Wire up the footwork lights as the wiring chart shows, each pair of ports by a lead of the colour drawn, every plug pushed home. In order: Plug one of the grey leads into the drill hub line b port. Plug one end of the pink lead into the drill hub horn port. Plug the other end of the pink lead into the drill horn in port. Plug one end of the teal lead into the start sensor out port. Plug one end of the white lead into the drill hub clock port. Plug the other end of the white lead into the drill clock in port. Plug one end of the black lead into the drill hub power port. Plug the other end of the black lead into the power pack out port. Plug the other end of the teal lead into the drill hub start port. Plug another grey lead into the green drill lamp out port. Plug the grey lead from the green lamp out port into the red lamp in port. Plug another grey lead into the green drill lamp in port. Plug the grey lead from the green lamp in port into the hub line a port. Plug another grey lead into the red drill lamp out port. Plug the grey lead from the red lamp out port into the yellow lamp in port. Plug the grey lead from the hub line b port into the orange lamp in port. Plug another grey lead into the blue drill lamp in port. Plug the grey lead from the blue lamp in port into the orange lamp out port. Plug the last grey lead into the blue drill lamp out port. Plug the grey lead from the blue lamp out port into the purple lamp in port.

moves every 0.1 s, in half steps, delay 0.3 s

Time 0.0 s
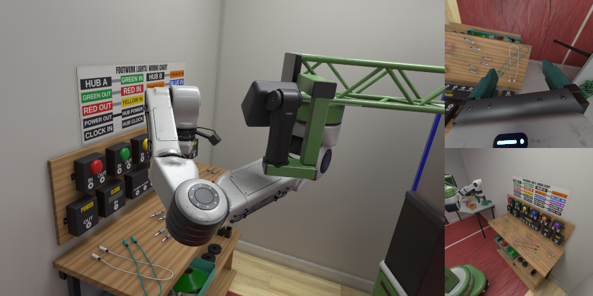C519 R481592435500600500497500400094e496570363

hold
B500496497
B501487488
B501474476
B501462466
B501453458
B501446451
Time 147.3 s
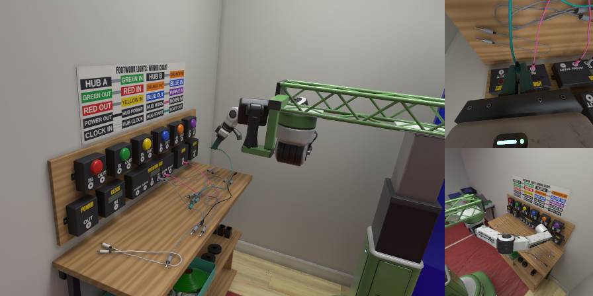C519 R502638643457589511473499404011e599565600

R426550557
R415542543
R421530531
R436522522
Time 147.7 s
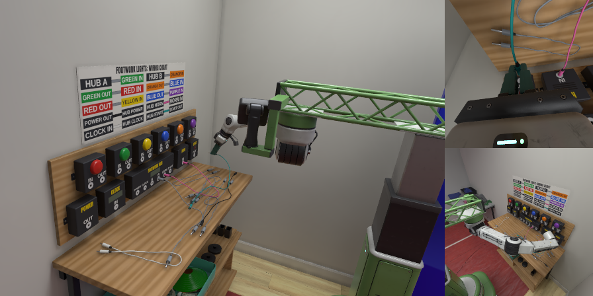C519 R499653661460591514465499406011e586579604

R458510513
R476504508
hold
R497500501
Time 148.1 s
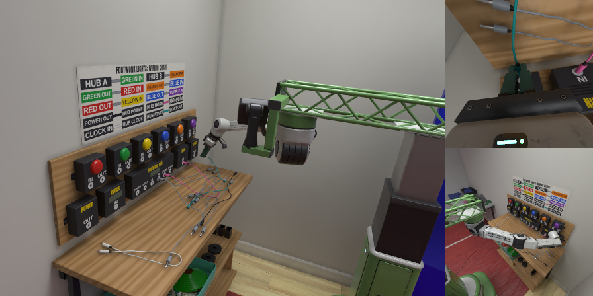C519 R484661668461591515464499407011e567589605

hold
hold
R496498500502500501500
R493498501
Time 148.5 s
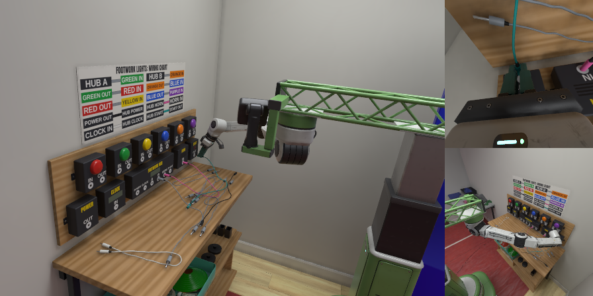C519 R481661669460591515464500407011e563591604

R489498504501500503500
R488500506
R487500505
R484498506
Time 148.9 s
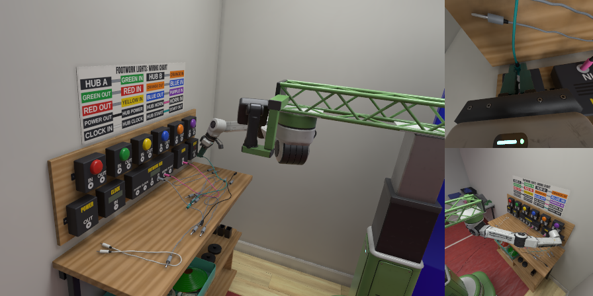C519 R480661669460590516464500407011e563591604

R481498507
R477498507
R479498507
R479498507
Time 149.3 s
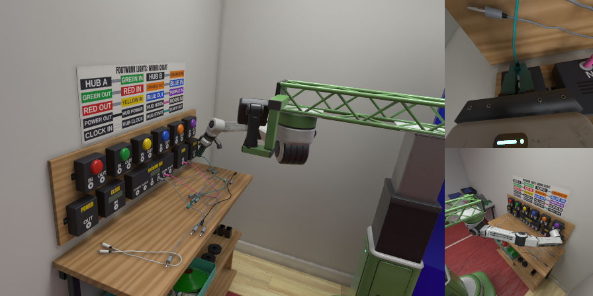C519 R478661671460590515464500407011e559593604

R481498507
hold
hold
hold
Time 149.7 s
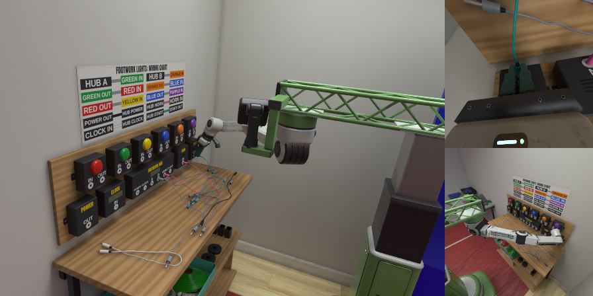C519 R475661671461591515464499407011e554594602

R493498501503500504519
R496498500
R498498499
hold
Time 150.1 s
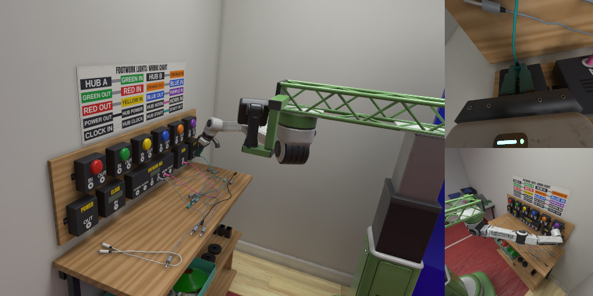C519 R475662672461591515464500407011e553595602

hold
R498498499501500503500
hold
hold
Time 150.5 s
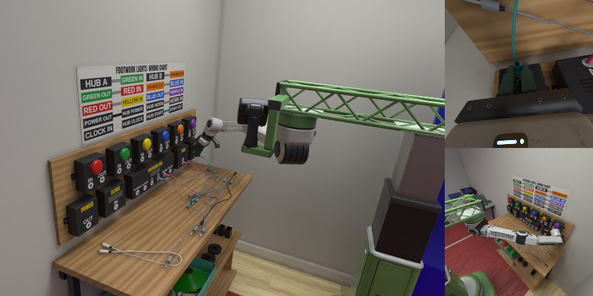C519 R475661671460590515464500407021e554594603

hold
R502500501
hold
R502500501
hold
R502498501
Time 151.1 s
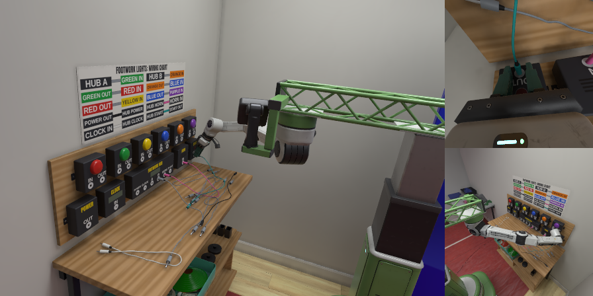C519 R475661671459590516464500407030e555594603

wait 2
R500500500
R500498500
R505492498
R514482494
R530470488
R547462481
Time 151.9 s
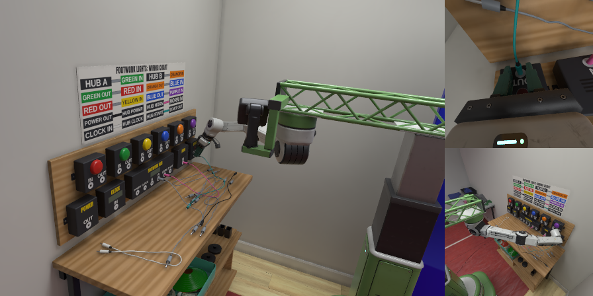C519 R475661672459590516464500407030e555594603

R569458471
R584460460498494499500
R577468442498478499500
R557480423500458500500
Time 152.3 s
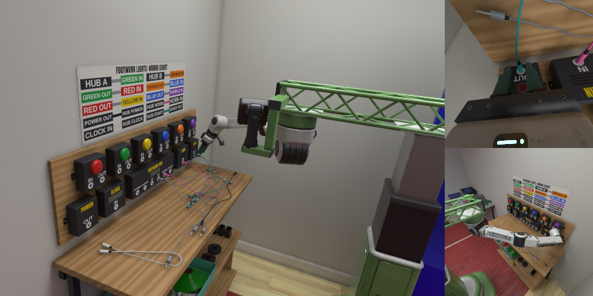C519 R481656669459590516464500407030e565588605

R527492402499434502500
R504500386497414501500
R491506376497402501500
R489508375499398502500
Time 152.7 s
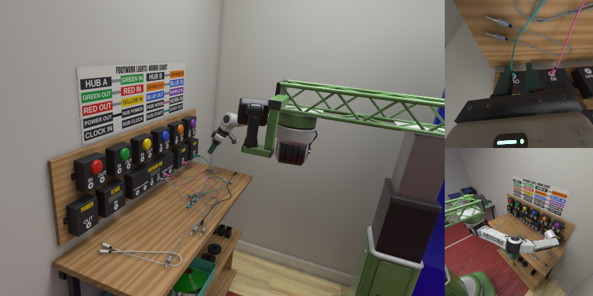C519 R496649658457590510478501402030e586579604

R491508380499402502500
R493506390497410501500
R496504416497430501500
R497502445498454499500
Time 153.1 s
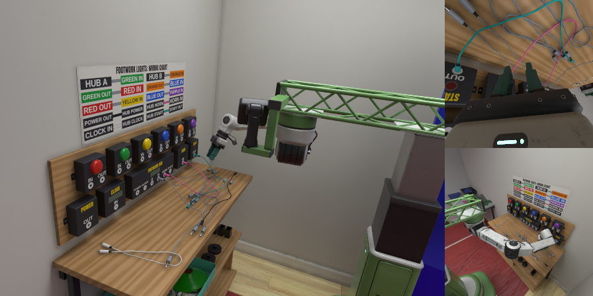C519 R496650631461590479549501413030e591584604

R498502472498476499500
hold
hold
hold
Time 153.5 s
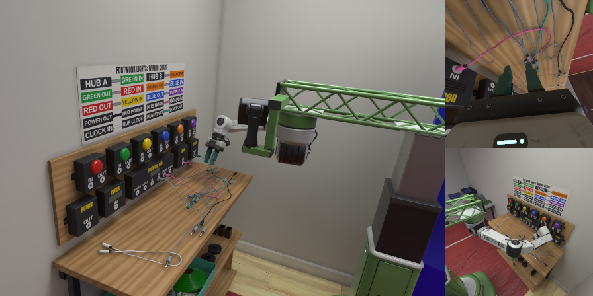C519 R495651616474589464582500442030e586586605

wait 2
R498498499
hold
R499498497
hold
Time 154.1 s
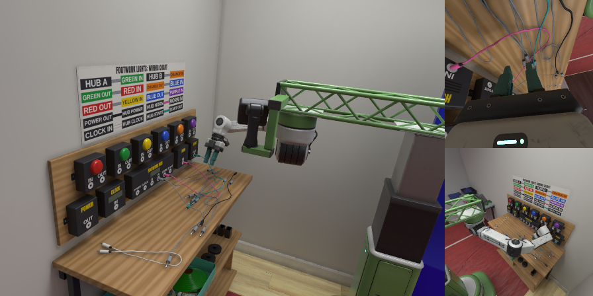C519 R495651615474589463583500444030e585586605

hold
hold
R499500484500486500500
R500502462500468500500
R500504431500444500500
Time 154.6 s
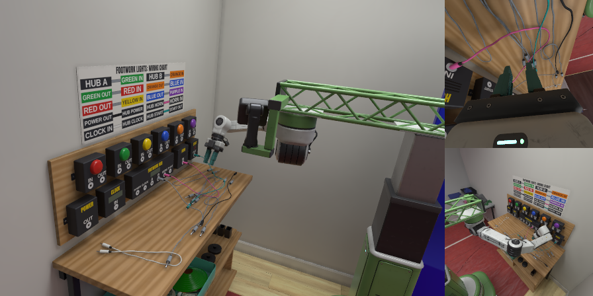C519 R495651615474589463583500444030e585586605

R502506408500422500500
R501506392497406501500
R501506387498400499500
R502506385498398499500
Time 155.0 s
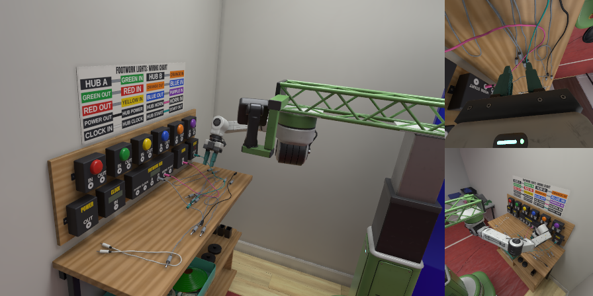C519 R495651610480589459590500457030e582586605

R501506387498398499500
R499508391498398499500
R499508393498398499500
R492506396501398498500
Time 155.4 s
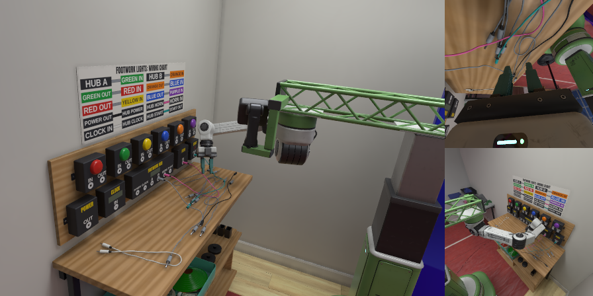C519 R495653587510589455597500523030e568586605

R483506401501398498500
R471506404499398497500
R460506408499400497500
R447506412500400500500
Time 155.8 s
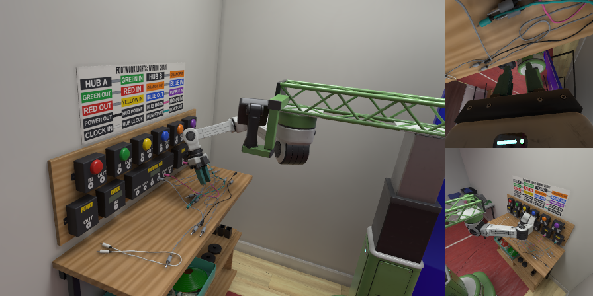C519 R495655562541588478548500588030e547584601

R434508417500398500500e374476402
R423510421501398498500e382472390
R413510422501398498500e400478390
R409512423500398500500
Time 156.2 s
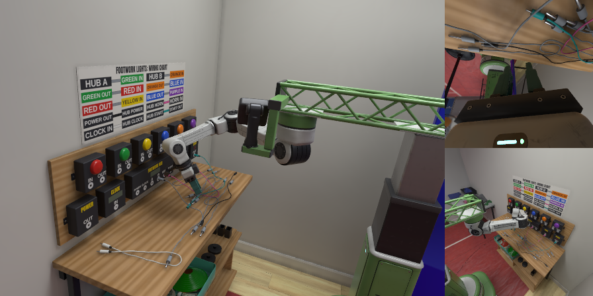C519 R487656543547588511476500597030e520582587

R403512420500398500500
R402512417502398501500
R403514415501398503500
R401514415499398502500
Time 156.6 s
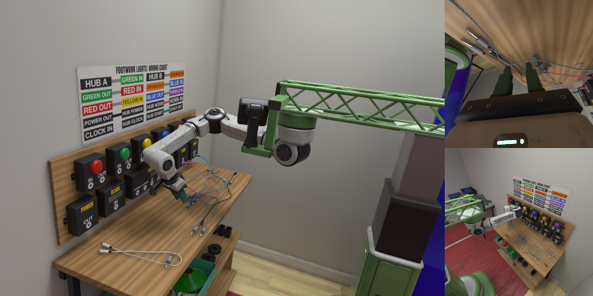C519 R469659526528587541417500555030e499578564

R400512412500398500500
R401512410501396503500
R402512408499396502500
R405514407499398502500
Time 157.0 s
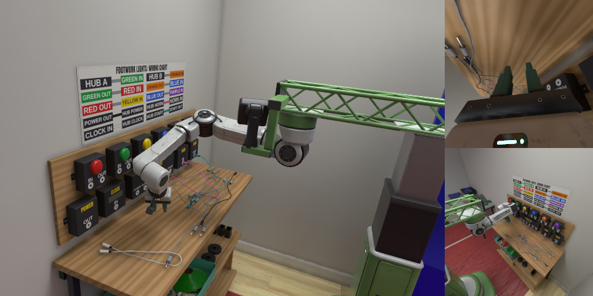C519 R452661511497587550400500494030e489577545

R407514404499398502503
R414512407498402504500
R423510416498410504500
R442508436497432501500
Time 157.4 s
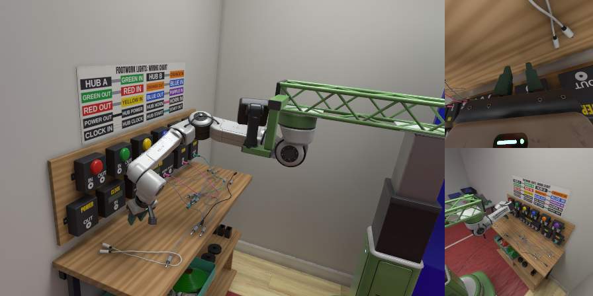C519 R429665489461586532437501422030e486577536

R460504458497454501503
R479502483497478501503
R493500497497492501503
R499500502497500501503
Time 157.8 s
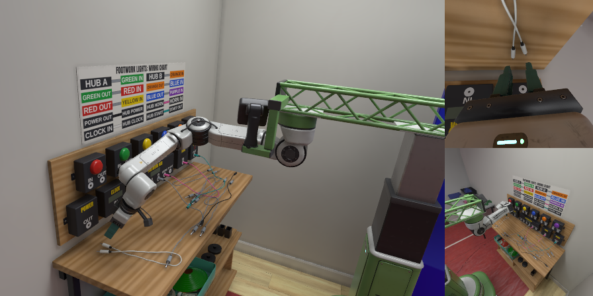C519 R414667472449586506491501400030e484582532

hold
hold
hold
hold
